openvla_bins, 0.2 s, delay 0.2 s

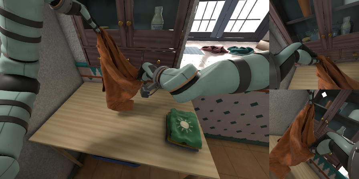R 20 -45 400, -36 34 87, -18 -94 29, 0, tips 13 37 104, 18 43 106, 3 39 106. L -143 -232 378, 52 48 71, 22 72 -65, 0, tips 14 -35 105, 18 -44 106, 3 -38 105. Base. Head 10 33. Camera 1389, -2 -77 -64

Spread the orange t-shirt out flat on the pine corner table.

133 113 121 117 125 140 0 128 128 128 128 128 128 128 128 128 116 132 129 132 141 132 0 128 128 128 128 128 128 128 128 128 128 128 128 128 128
